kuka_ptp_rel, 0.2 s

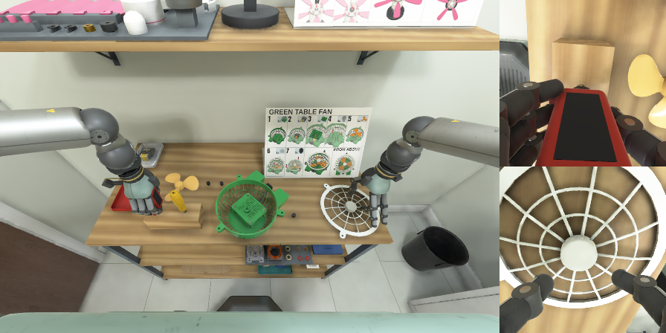R joints 97 60 -121 91 -65 13 -75, 492 -398 78, -8 15 -99, -96 -28 3, 50, tips 0 -35 145, 23 102 130, 0 33 147, -23 103 129. L joints 111 57 -127 118 -68 1 -32, 448 315 137, 0 0 -100, 100 1 0, 36, tips 0 25 144, 23 -25 147, 0 -28 145, -23 -24 146. Torso joints 778. Base. Head 0 50. Camera 131 -1 701, 64 0 -77, 0 -100 0

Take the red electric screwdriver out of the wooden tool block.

R: GRIP(49.6)
L: GRIP(21.0)
